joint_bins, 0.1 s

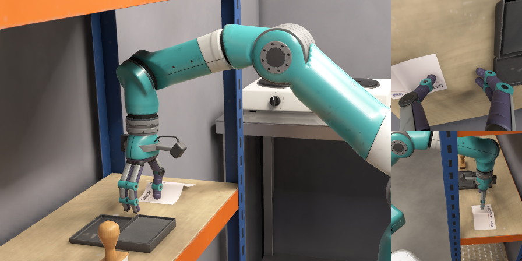R joints 49 41 66 -21 86 -111, 389 -353 964, 5 4 -100, 81 59 6, 69, tips 0 -44 122, 10 39 123, -10 40 123. Torso joints 523. Camera 758 716 1380, -40 -88 -25, -91 42 -4

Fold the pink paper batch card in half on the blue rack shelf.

128 128 126 127 130 128 159 128 128 128 128 128 128 128 128 128 128
